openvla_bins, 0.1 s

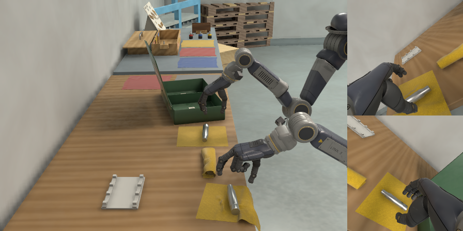R 159 -19 1573, 4 92 38, -100 1 7, 50, tips 15 14 124, 21 79 126, 4 79 125, -12 80 122, -28 81 109. L 185 175 1175, -29 88 39, 96 29 7, 81, tips 15 1 125, 23 -95 126, 6 -96 125, -10 -40 66, -21 -39 59. Base. Camera 1542, -4 -92 -38

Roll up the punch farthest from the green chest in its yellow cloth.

128 128 128 128 128 128 133 128 128 128 128 128 128 128 128 128 128 128 128 128 128 128 121 129 130 128 130 124 163 128 125 128 128 131 128 128 132 128 128 128 128 128 128 128 128 128 128
